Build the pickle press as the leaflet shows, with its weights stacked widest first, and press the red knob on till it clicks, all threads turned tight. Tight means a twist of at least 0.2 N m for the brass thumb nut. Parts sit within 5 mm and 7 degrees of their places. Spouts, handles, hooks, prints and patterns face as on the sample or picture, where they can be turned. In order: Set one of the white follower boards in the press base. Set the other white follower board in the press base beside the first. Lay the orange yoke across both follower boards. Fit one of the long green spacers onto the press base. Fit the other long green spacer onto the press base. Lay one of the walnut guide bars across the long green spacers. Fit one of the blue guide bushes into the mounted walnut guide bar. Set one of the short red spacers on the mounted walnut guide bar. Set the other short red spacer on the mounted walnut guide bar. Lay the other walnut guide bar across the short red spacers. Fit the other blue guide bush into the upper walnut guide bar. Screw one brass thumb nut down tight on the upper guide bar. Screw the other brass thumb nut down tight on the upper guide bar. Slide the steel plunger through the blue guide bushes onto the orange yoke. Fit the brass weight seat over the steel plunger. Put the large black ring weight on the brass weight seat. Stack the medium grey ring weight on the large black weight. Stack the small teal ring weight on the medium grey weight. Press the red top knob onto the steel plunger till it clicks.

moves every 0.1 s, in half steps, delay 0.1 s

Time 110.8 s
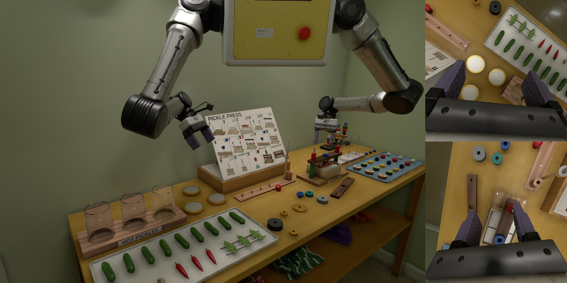C518 R631599543479591464414500551053e671533487 L492581491553579468450498414094e454539425

R560578470518516490500
R556588471517514489500
R550592473514512490500
R547594476512512490500
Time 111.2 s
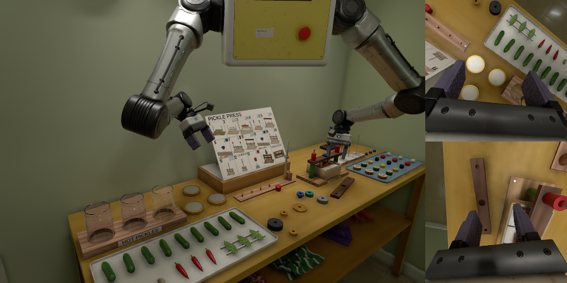C518 R643618536483596478420500560053e670533478 L491581491552579468450498414094e454539425

R544592479510512491500
R537586478510510493500
R525566486508506493500
R516544491505504494500
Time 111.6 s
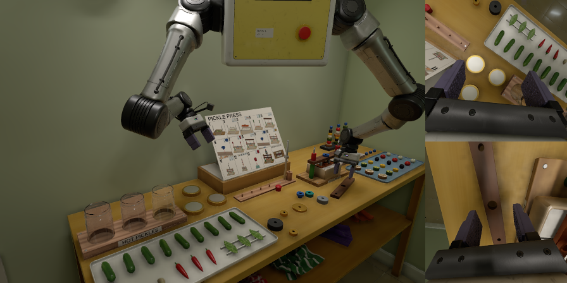C518 R651636532487598485425500566053e664539476 L491581491552579468450498414094e454539425

R508520498503502497500
hold
hold
hold
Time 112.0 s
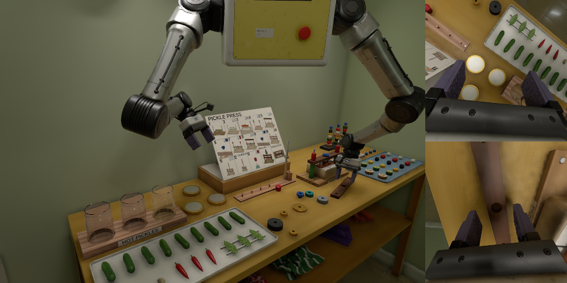C518 R652638531488598487425500566053e663540476 L491581491552579468450498414094e454539425

R498512499
R496524495
R493532496
R496532495
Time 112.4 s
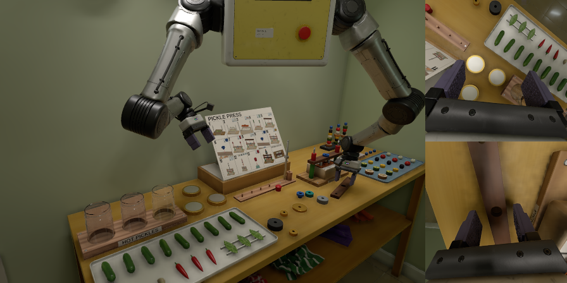C518 R651643530488598487425500566053e661542477 L491581491552579468450498414094e454539425

R497526497
R497518497
hold
R500502500
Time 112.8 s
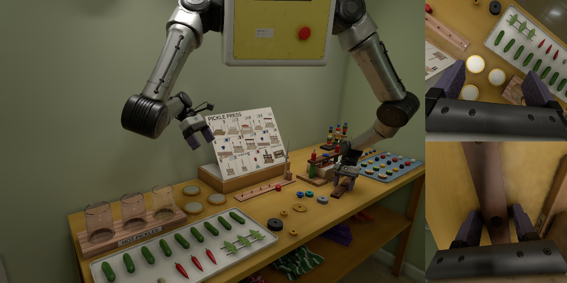C518 R651647530488598487425500566053e658544478 L491581491552579468450498414094e454539425

R500500500500502500460
R500500500500502500460
R500500500500500500460
R500500500500500500460
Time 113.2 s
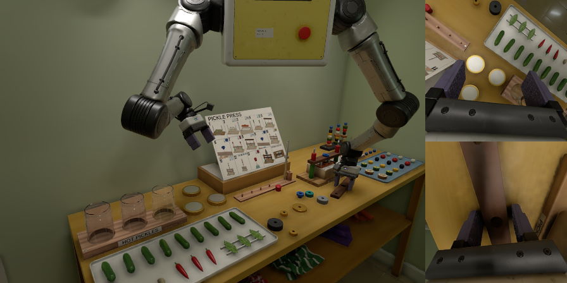C518 R651647530488598487426500567041e658544478 L491581491552579468450498414094e454539425

R500500500500500500460
hold
R501498502
R501484502
R499466504
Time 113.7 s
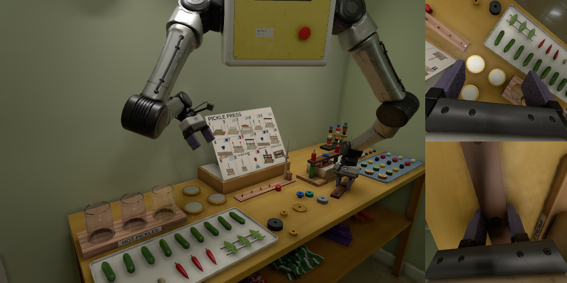C518 R651647530488598487426500567035e659543477 L491581491552579468450498414094e454539425

R498444509500504500500
R495426518500508500500
R493414525500508500500
R490408528498508501500
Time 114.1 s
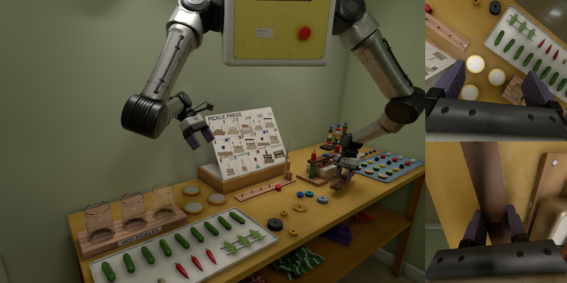C518 R650633533488599488428500570035e666537474 L491581491552579468450498414094e454539425

R490406530498508501500
R489406534500508500500
R489408539501510502500
R486414544501510502500
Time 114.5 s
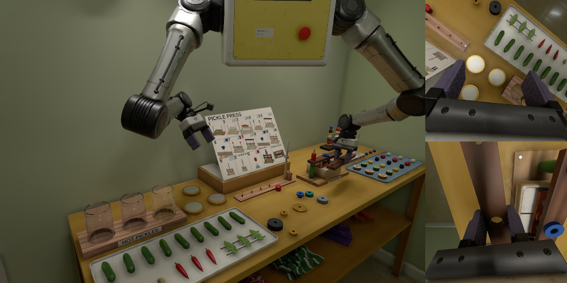C518 R648612540487599488433500574035e672530475 L491581491552579468450498414094e454539425

R482428553500512500500
R479444563500514500500
R475468572500512500500
R475490572500508500500
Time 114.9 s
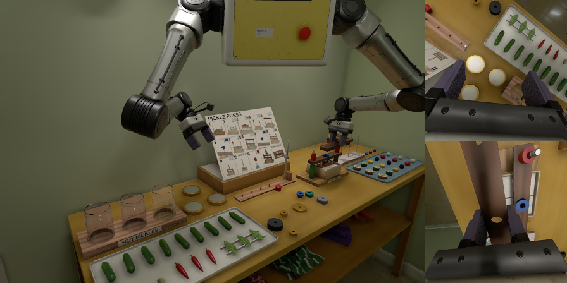C518 R644598552486599490440500580035e672532483 L491581491552579468450498414094e454539425

R480504558500506500500
R488510537500504500500
R494508516
R499502504500502500500
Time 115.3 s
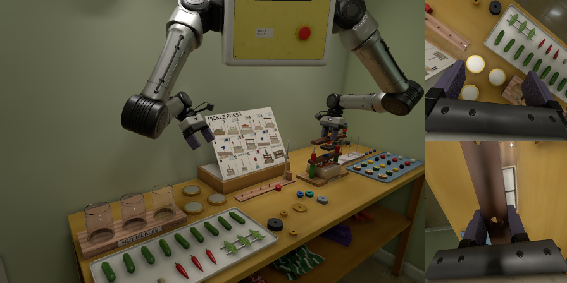C518 R640598563486598490443500582035e668536490 L491581491552579468450498414094e454539425

hold
hold
R498508499
R498518499
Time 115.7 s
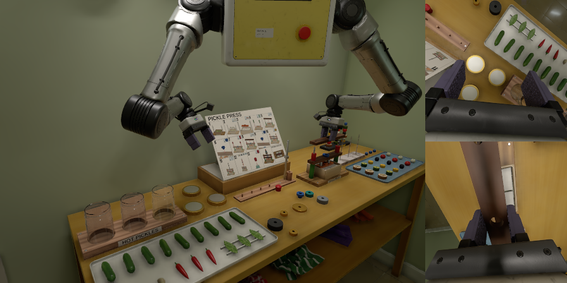C518 R640599564486598490444500583035e667537491 L491581491552579468450498414094e454539425

R499518498
R500514500
R502512499
R500512500
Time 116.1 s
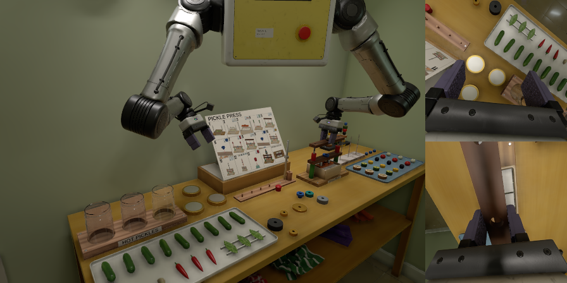C518 R640603563485598490444500583035e666538491 L491581491552579468450498414094e454539425

R500512500
R501512502
R500512500
R500512500
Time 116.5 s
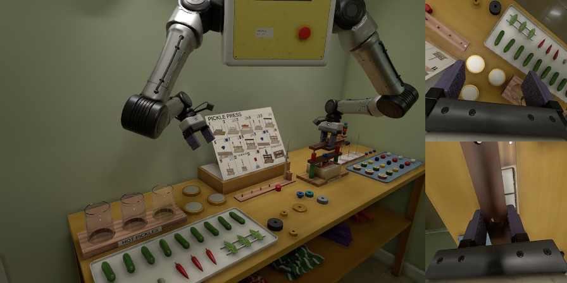C518 R640605563486598490444500583035e665539491 L491581491552579468450498414094e454539425

R500512500
R500512500
hold
hold
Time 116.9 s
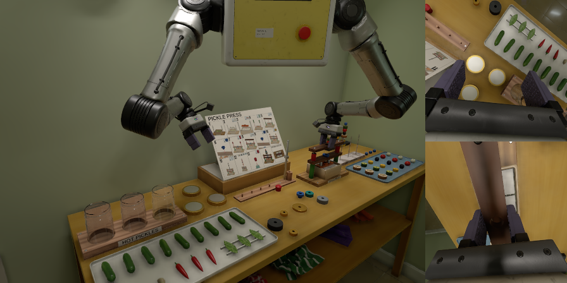C518 R640608563485598490444500583035e664540491 L491581491552579468450498414094e454539425

hold
R500504500
R500508500
R500510500
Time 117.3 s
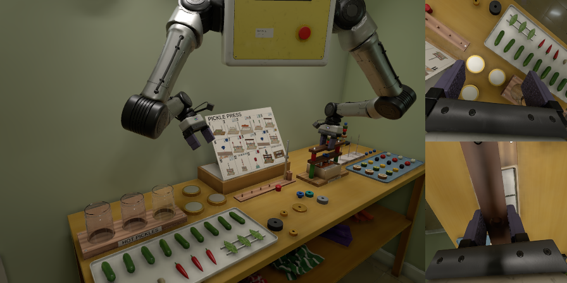C518 R640609563486598490444500583035e664540491 L491581491552579468450498414094e454539425

R500510500
R500506500
hold
hold
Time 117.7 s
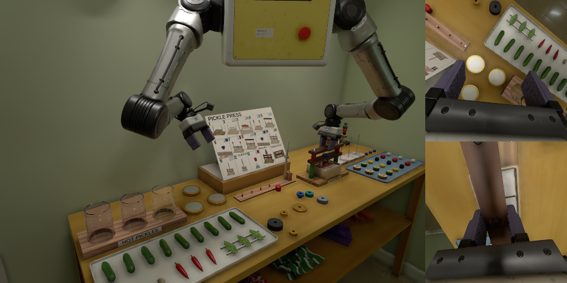C518 R640610563486598490444500583035e663540492 L491581491552579468450498414094e454539425

R500500500500500500511
hold
hold
hold
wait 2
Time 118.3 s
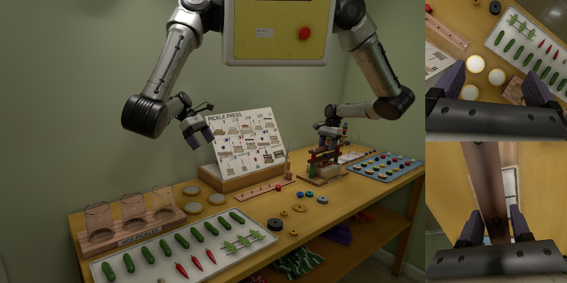C518 R640610563486598490444500583046e663540492 L491581491552579468450498414094e454539425

R500492500
R499476498
R493466492498498501503
R481464478499494502500
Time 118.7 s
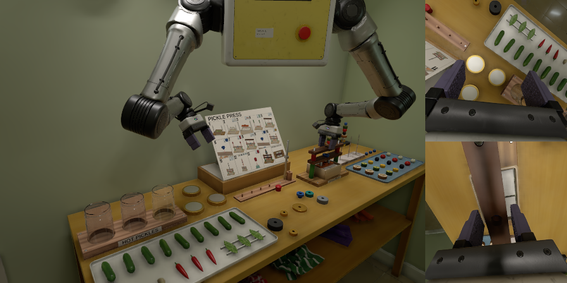C518 R640607563486598490444500583046e664539491 L491581491552579468450498414094e454539425

R465466460497492505500
R451470440497494505500
R439472428497494503500
R435474421497492503500
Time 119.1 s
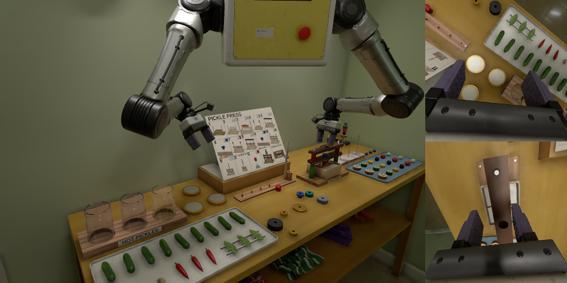C518 R631600553484598488440500580049e667537482 L491581491552579468450498414094e454539425

R433486422495492506500
R435502421495490506500
R436524425495490506500
R440544430495490506500
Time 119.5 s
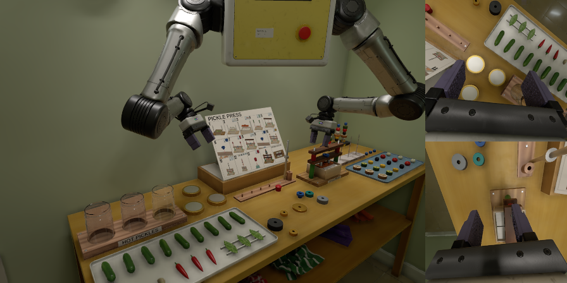C518 R616598535482597484434500575049e665538473 L491581491552579468450498414094e454539425

R444558437495490506500
R451570441495492506500
R457578448495492506500
R461584453497492503500
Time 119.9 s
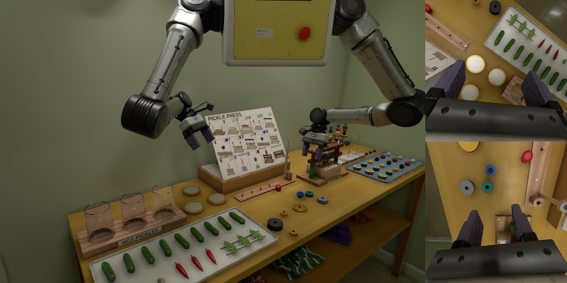C518 R605612522479595479429500571049e657543467 L491581491552579468450498414094e454539425

R465582458497492503500
R467580460497494503500
R471568467499494502500
R479548477499496502500
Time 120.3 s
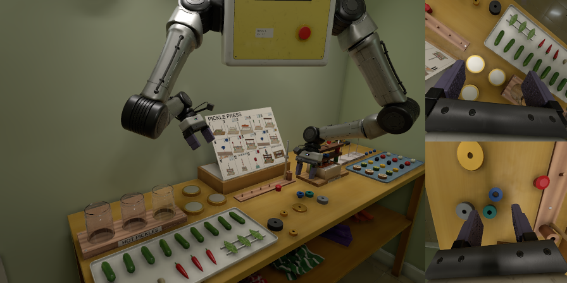C518 R597630512478594475426500567049e648548465 L491581491552579468450498414094e454539425

R490526488498498501500
R498510494
hold
hold
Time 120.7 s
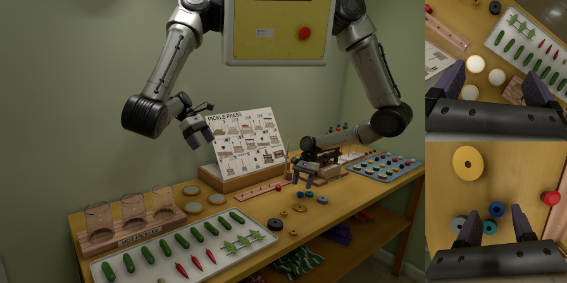C518 R595635510478594474424500565049e646549465 L491581491552579468450498414094e454539425

hold
R497510497
R494522493
R491530492
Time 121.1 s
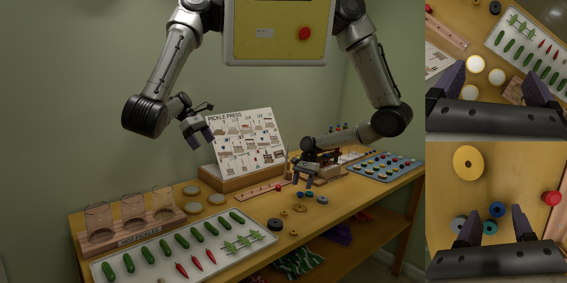C518 R594637509478594474424500565049e645550465 L491581491552579468450498414094e454539425

R493530492
R494524493
R494516495
R498508499
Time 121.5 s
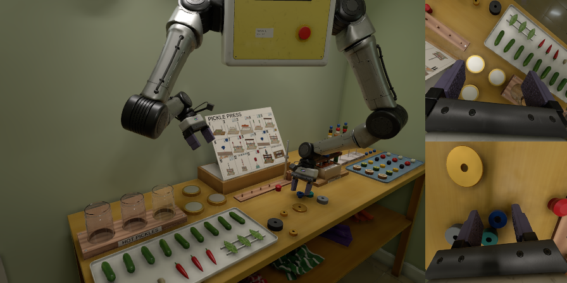C518 R593643508478594474424500565049e642552466 L491581491552579468450498414094e454539425

hold
hold
R500500500500500500460
R500500500500500500460
R500500500500500500460
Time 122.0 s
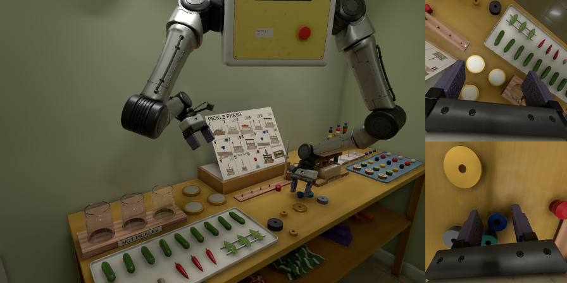C518 R593643508478594474424500565049e642552466 L491581491552579468450498414094e454539425

hold
R500500500500500500460
R500500500500500500467
R500498500
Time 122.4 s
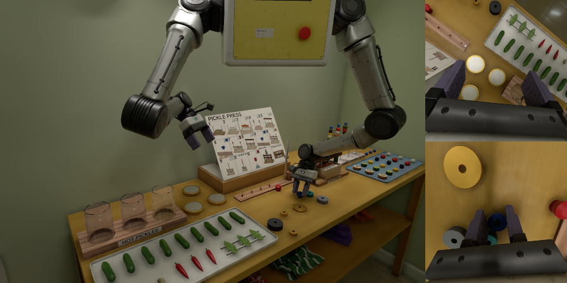C518 R593643508478594474424500565030e642552466 L491581491552579468450498414094e454539425

R500484500
R506468505500498500500
R515450516500492500500
R523436529500484500500
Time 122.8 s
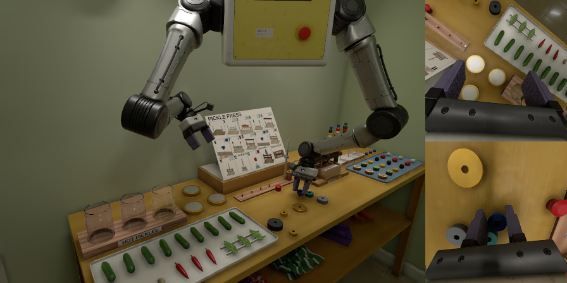C518 R593640508478594474424500565030e643551465 L491581491552579468450498414094e454539425

R530424539500480500500
R535418542498480501500
R536416546498480501500
R537418547500480500500
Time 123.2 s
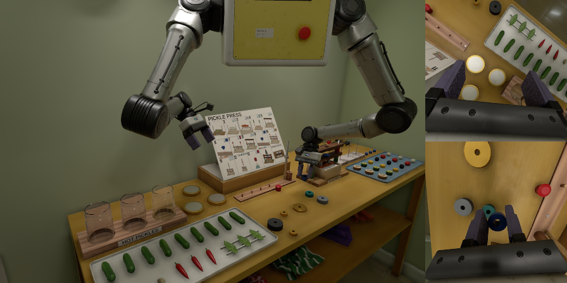C518 R600621517482594471415500553030e656545472 L491581491552579468450498414094e454539425

R537420547500480500500
R539422549500480500500
R544426556500480500500
R547432559498478501500
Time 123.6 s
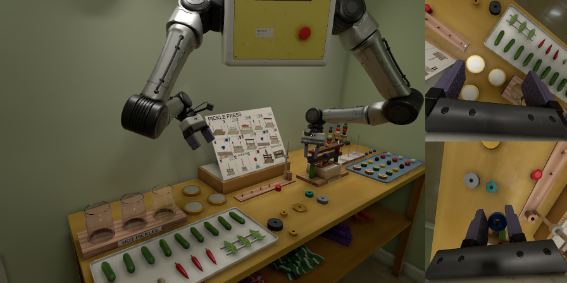C518 R609604527487594469408500539030e665539481 L491581491552579468450498414094e454539425

R550440564498474501500
R555450567500474500500
R558464570500474500500
R560476576500476500500
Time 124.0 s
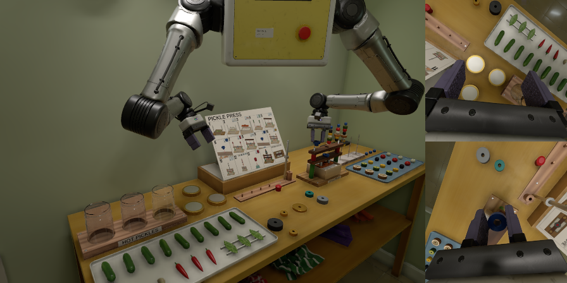C518 R621591542493594467402500521030e671532493 L491581491552579468450498414094e454539425

R561492578500476500500
R563508577500476500500
R556526569502478499500
R547540561501480498500
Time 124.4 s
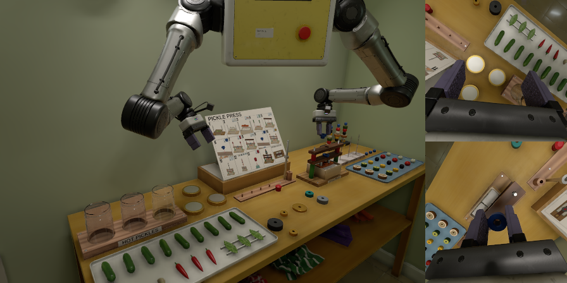C518 R634591559498594465400499503030e671530504 L491581491552579468450498414094e454539425

R533540542501484498500
R520528525502490499500
R509516508
R501506502
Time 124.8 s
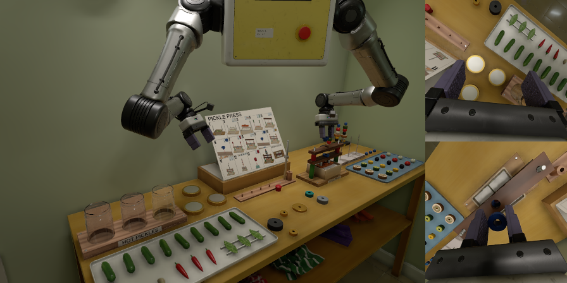C518 R641598567502594466400500493030e668532509 L491581491552579468450498414094e454539425

hold
R500500500
R501502498
R502506487
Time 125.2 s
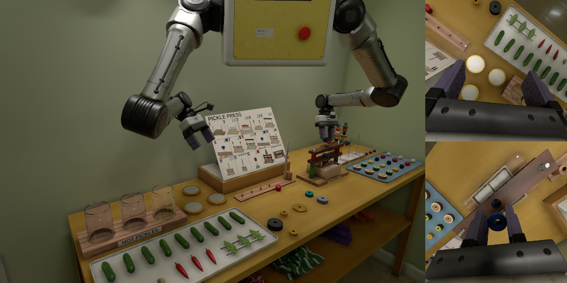C518 R641598567502594466400500493030e668532509 L491581491552579468450498414094e454539425

R501510475
R501512475
R501514481
R501514489498500501500
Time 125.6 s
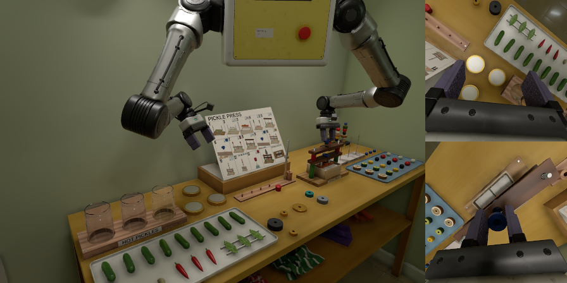C518 R641601562502594466400500493030e669532505 L491581491552579468450498414094e454539425

R501514496
R498514501
R498512501
hold
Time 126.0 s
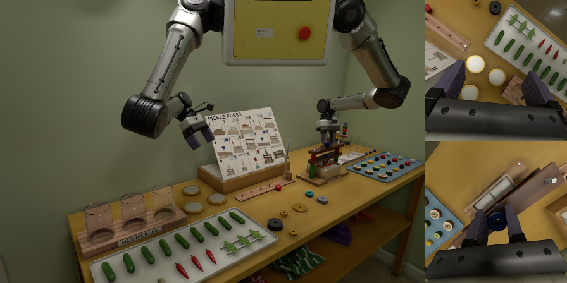C518 R641604561502594465400500493030e668533506 L491581491552579468450498414094e454539425

hold
hold
R500508500
R500514500
R499516496
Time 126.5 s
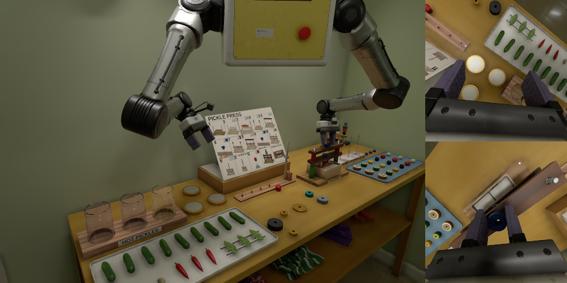C518 R641605561502594465400500493030e667533506 L491581491552579468450498414094e454539425

R498516494
R500516492
R499522490
hold
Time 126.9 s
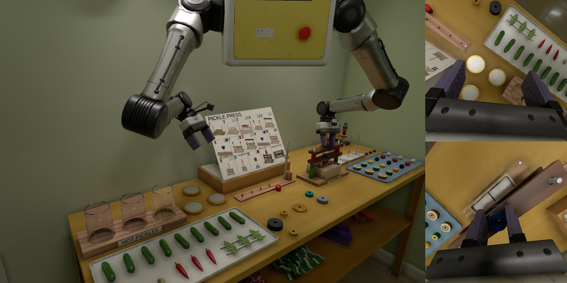C518 R641606561502594466400499493030e667533505 L492581491552579468450498414094e454539425

hold
R498516492
R498510494
R499506498
R500500500
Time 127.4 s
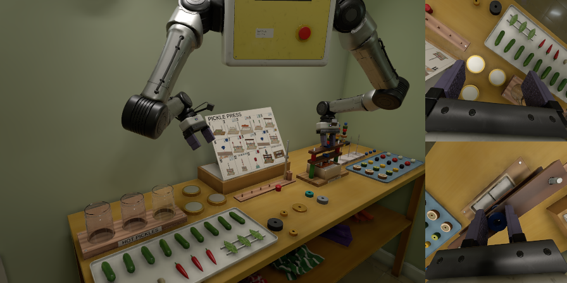C518 R641606561502594466400500493030e667534506 L492581491552579468450498414094e454539425

hold
hold
R500500500500500500511
hold
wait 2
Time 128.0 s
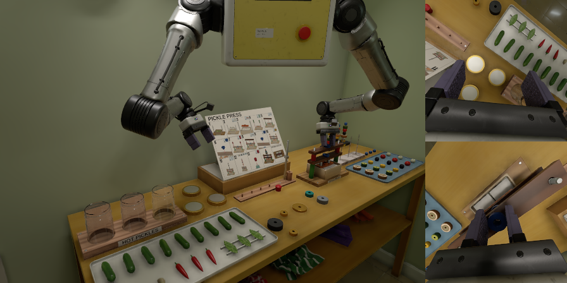C518 R641606561502594465400500493034e667533506 L491581491552579468450498414094e454539425

hold
hold
R500498500500500500506
R499484498
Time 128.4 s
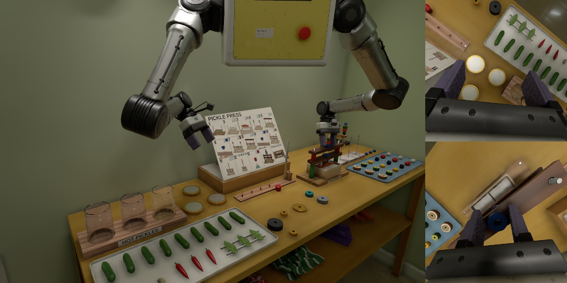C518 R641606561502594465400500493047e667533506 L491581491552579468450498414094e454539425

R496468493502498499500
R484456474504490501500
R471452450504482501500
R459460431506476500500
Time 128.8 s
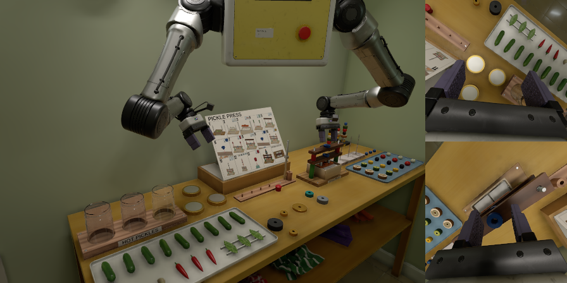C518 R639598557504595468401500488047e670531503 L491581491552579468450498414094e454539425

R451474421509474502500
R448494415507476504500
R447510413505478503500
R448522415505480503500
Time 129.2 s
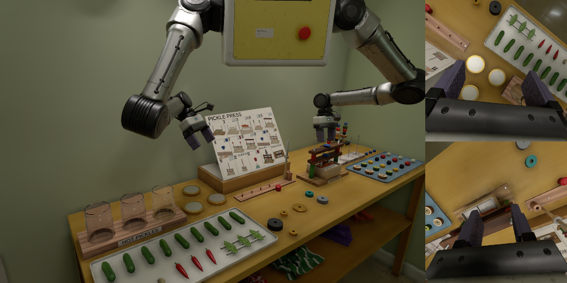C518 R626595537509597475405500467047e676526492 L491581491552579468450498414094e454539425

R448530417505482503500
R451536419505482503500
R449538419505480503500
R449538421506480505500
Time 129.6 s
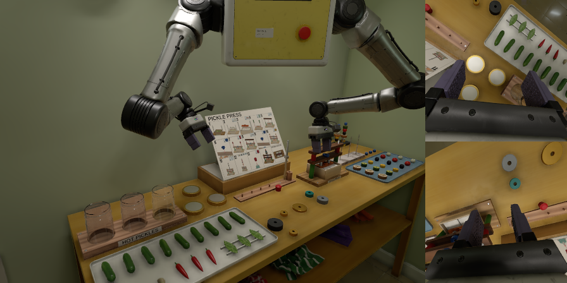C518 R617601521510597480410500456047e674529485 L491581491552579468450498414094e454539425

R451540421506480505500
R451540419507480504500
R449540419506480505500
R449540421506480505500
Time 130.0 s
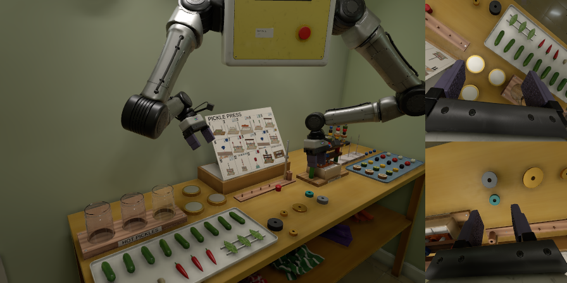C518 R604611501509599487420500441047e668535474 L491581491552579468450498414094e454539425

R451540421506480505500
R451538419506480505500
R449538419506480505500
R449538421504480505500
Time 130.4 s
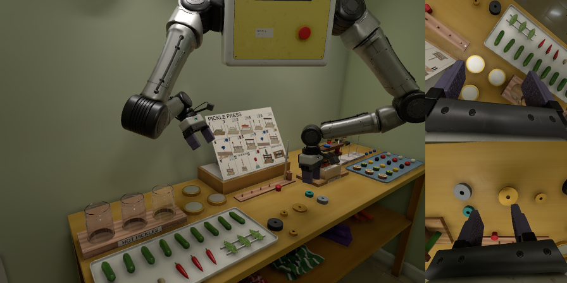C518 R593620484508599493430500429047e660540465 L491581491552579468450498414094e454539425

R449540421504480505500
R451540419503484503500
R448538417503486503500
R449538419504486505500e454518470
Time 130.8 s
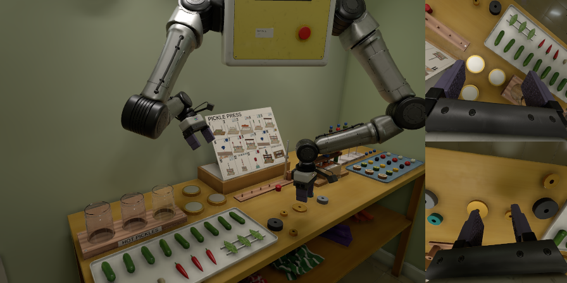C518 R582628466505600496440500420047e650544456 L491581491552579468450498414094e454539425

R451538421504486505500
R455536426502482506500
R457532431502480506500
R469524453504482505500
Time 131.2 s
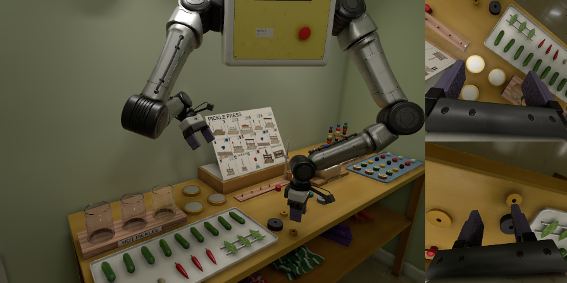C518 R571636449502600499451500413047e640547450 L491581491552579468450498414094e454539425

R481518472501486504500
R494510487
hold
R500500500500500500500
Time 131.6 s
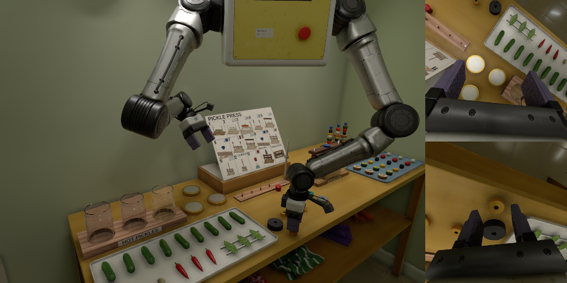C518 R569639445500600500456500410047e637548449 L491581491552579468450498414094e454539425

hold
hold
R500510500
R500524500
R500530500
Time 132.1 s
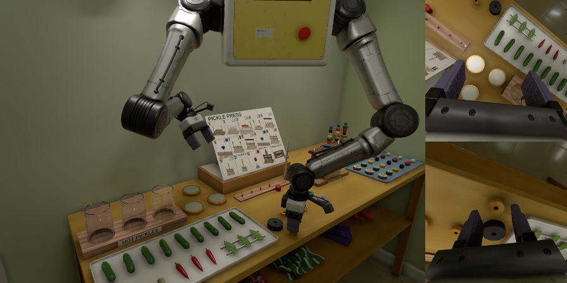C518 R569641445500600500457500410047e636549450 L491581491552579468450498414094e454539425

R501532502
R501526502
R500518500
R501510498
